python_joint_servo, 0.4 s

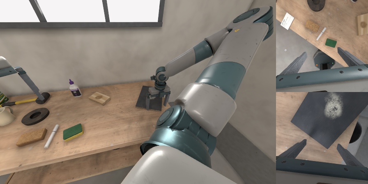R joints 28 124 -60 138 92 -50 63, 239 -545 47, 0 0 -100, -66 -76 0, 128. L joints 114 9 -91 78 -67 98 -109, 603 -33 290, 0 0 -100, 0 -100 0, 128. Torso joints 685. Camera 101 -76 543, 42 -67 -61, -84 -54 0
right.servo_j([0.489, 2.169, -1.049, 2.410, 1.612, -0.881, 1.100])
right.gripper.move(0.128)
left.servo_j([1.990, 0.155, -1.584, 1.366, -1.174, 1.703, -1.906])
left.gripper.move(0.128)
torso.move(0.685)

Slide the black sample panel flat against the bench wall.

right.servo_j([0.462, 2.104, -1.077, 2.378, 1.537, -0.861, 1.150])
